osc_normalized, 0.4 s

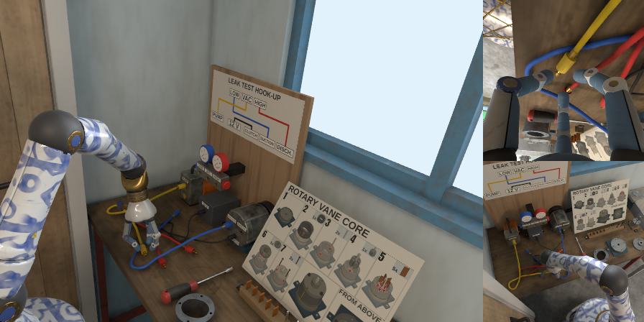R 468 92 842, 0 -25 -97, 93 -36 9, 33, tips 0 -24 147, 21 12 147, -21 12 147. Base. Camera -35 -638 1536, 72 56 -41, 65 -75 10

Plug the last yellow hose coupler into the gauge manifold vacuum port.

[0.009, 0.036, -0.121, 0.034, -0.016, -0.001, 0.54, 0.000, 0.000, 0.000, 0.000, 0.000, 0.000, 0.000, 0.000, 0.000, 0.000, 0.000, 0.000]
